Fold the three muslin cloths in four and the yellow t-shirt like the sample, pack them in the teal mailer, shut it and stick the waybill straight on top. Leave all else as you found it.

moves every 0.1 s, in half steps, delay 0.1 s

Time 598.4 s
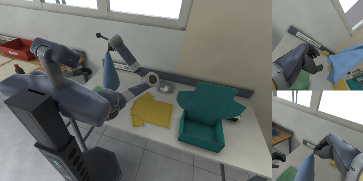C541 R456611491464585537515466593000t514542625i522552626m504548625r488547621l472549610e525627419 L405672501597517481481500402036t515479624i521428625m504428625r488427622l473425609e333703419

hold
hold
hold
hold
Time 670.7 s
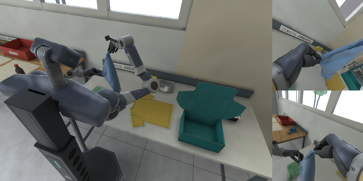C541 R457613485453586521481467592000t514543625i522550626m504548625r488547621l472549610e527636417 L433669492594519471470502405002t511455624i522449626m504427626r487427622l473425609e337703428

R500490500502494502500 L523514495496500493500
R500494500500496502500 L516510497497500495500
Rm501496499 L507504496
hold
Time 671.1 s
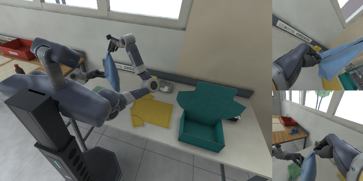C541 R457611486452585520478466591000t514543625i522550626m504548625r488547621l472549610e526636418 L437672491595513471471500404002t511455624i522449626m504427626r487427622l473425609e342706425

hold
hold
hold
hold
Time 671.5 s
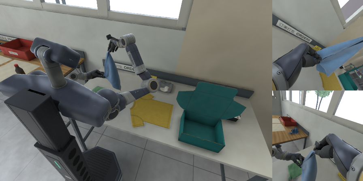C541 R457611486452585520478466591000t514543625i522550626m504548626r488547621l472549610e526637418 L437672491595514471471500404001t511455624i522449626m504427626r487427622l473425609e342706425

hold
hold
hold
hold
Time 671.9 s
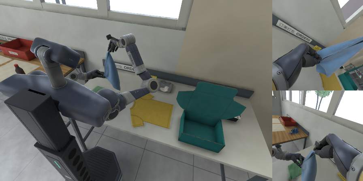C541 R457611486452585520478466591000t514543625i522550626m504548626r488547621l472549610e526637418 L437672491595514471471500404002t511455624i522449626m504427626r487427622l473425609e342706425

hold
hold
hold
hold
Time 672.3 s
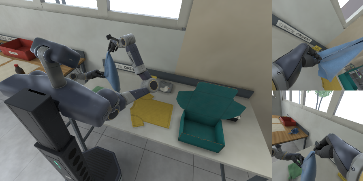C541 R457611486452585520478466591000t514543625i522550626m504548626r488547621l472549610e526636418 L437672491595514471471500404002t511455624i522449626m504427626r487427622l473425609e342706425

hold
hold
hold
hold
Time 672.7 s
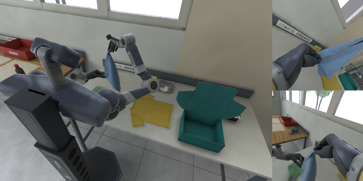C541 R457611486452585520478466591000t514543625i522550626m504548626r488547621l472549610e526636418 L437672491595514471471500404002t511455624i522449626m504427626r487427622l473425609e342706425

hold
hold
hold
hold
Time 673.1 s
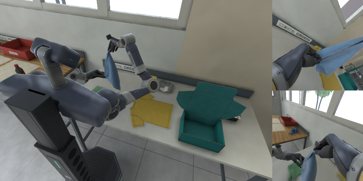C541 R457611486452585520478466591000t514543625i522550626m504548626r488547621l472549610e526636418 L437672491595514471471500404001t511455624i522449626m504427626r487427622l473425609e342706425

hold
hold
hold
hold
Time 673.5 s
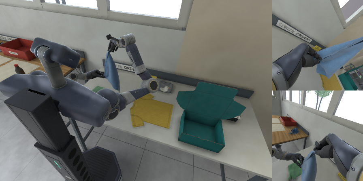C541 R457611486452585520478466591000t514543625i522550626m504548626r488547621l472549610e526636418 L437672491595514471471500404002t511455624i522449626m504427626r487427622l473425609e342706425

hold
hold
hold
hold
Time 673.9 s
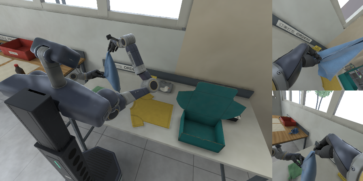C541 R457611486452585520478466591000t514543625i522550626m504548626r488547621l472549610e526636418 L437672491595514471471500404002t511455624i522449626m504427626r487427622l473425609e342706425

hold
hold
hold
hold
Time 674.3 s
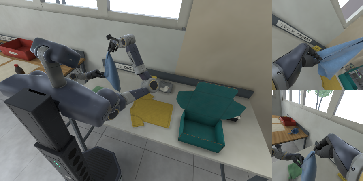C541 R457611486452585520478466591000t514543625i522550626m504548626r488547621l472549610e526636418 L437672491595514471471500404002t511455624i522449626m504427626r487427622l473425609e342706425

hold
hold
hold
hold
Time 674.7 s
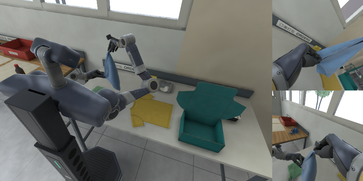C541 R457611486452585520478466591000t514543625i522550626m504548626r488547621l472549610e526636418 L437672491595514471471500404002t511455624i522449626m504427626r487427622l473425609e342706425

hold
hold
hold
hold
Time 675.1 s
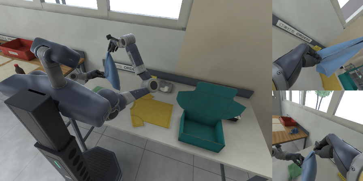C541 R457611486452585520478466591000t514543625i522550626m504548626r488547621l472549610e526636418 L437672491595514471471500404002t511455624i522449626m504427626r487427622l473425609e342706425

hold
hold
hold
hold
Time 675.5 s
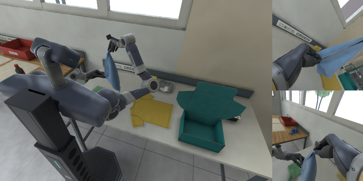C541 R457611486452585520478466591000t514543625i522550626m504548626r488547621l472549610e526636418 L437672491595514471471500404002t511455624i522449626m504427626r487427622l473425609e342706425

hold
hold
hold
hold
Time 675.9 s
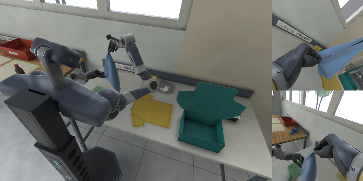C541 R457611486452585520478466591000t514543625i522550626m504548626r488547621l472549610e526636418 L437672491595514471471500404002t511455624i522449626m504427626r487427622l473425609e342706425

hold
hold
hold
hold
hold
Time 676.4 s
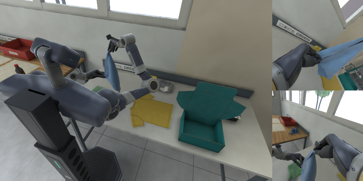C541 R457611486452585520478466591000t514543625i522550626m504548626r488547621l472549610e526636418 L437672491595514471471500404002t511455624i522449626m504427626r487427622l473425609e342706425

hold
hold
hold
hold
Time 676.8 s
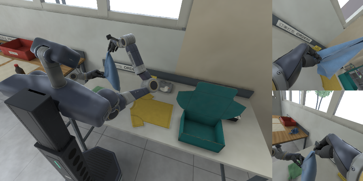C541 R457611486452585520478466591000t514543625i522550626m504548626r488547621l472549610e526636418 L437672491595514471471500404002t511455624i522449626m504427626r487427622l473425609e342706425

hold
hold
hold
hold
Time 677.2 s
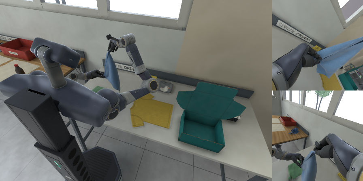C541 R457611486452585520478466591000t514543625i522550626m504548626r488547621l472549610e526636418 L437672491595514471471500404002t511455624i522449626m504427626r487427622l473425609e342706425

hold
hold
hold
hold
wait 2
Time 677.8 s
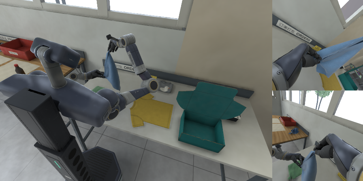C541 R457611486452585520478466591000t514543625i522550626m504548626r488547621l472549610e526636418 L437672491595514471471500404002t511455624i522449626m504427626r487427622l473425609e342706425

hold
hold
hold
hold
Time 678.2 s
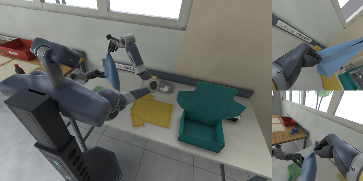C541 R457611486452585520478466591000t514543625i522550626m504548626r488547621l472549610e526636418 L437672491595514471471500404002t511455624i522449626m504427626r487427622l473425609e342706425

hold
hold
hold
hold
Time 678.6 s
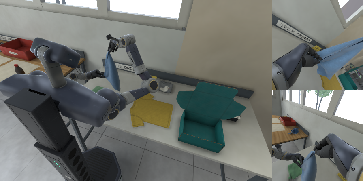C541 R457611486452585520478466591000t514543625i522550626m504548626r488547621l472549610e526636418 L437672491595514471471500404002t511455624i522449626m504427626r487427622l473425609e342706425

hold
hold
hold
hold
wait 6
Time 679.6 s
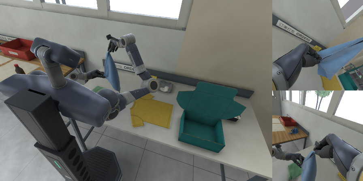C541 R457611486452585520478466591000t514543625i522550626m504548626r488547621l472549610e526636418 L437672491595514471471500404002t511455624i522449626m504427626r487427622l473425609e342706425

hold
hold
hold
hold
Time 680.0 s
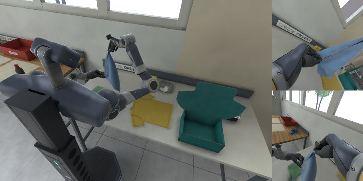C541 R457611486452585520478466591000t514543625i522550626m504548626r488547621l472549610e526636418 L437672491595514471471500404002t511455624i522449626m504427626r487427622l473425609e342706425

hold
hold
hold
hold
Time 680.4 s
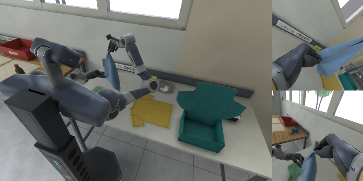C541 R457611486452585520478466591000t514543625i522550626m504548626r488547621l472549610e526636418 L437672491595514471471500404002t511455624i522449626m504427626r487427622l473425609e342706425

hold
hold
hold
hold
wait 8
